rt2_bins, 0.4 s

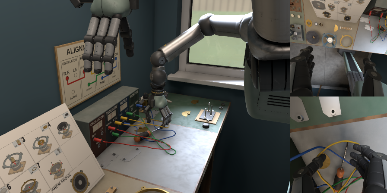R 503 -318 37, 0 4 -100, -99 13 0, 63, tips 0 -43 144, 23 45 145, 0 38 147, -23 37 147. L 402 271 495, 0 0 -100, 0 -100 0, 126, tips 0 76 145, 23 -74 147, 0 -74 147, -23 -74 147. Base. Camera 139 767 622, 34 -87 -37, -93 -36 0

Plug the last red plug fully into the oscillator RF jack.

0 122 131 159 128 128 125 165 128 141 128 128 119 129 128 122 127 128 122 127 128 128 128 128 128 128 0 128 128 128 128 128 128 128 128 128 128 128 128 128 128 128
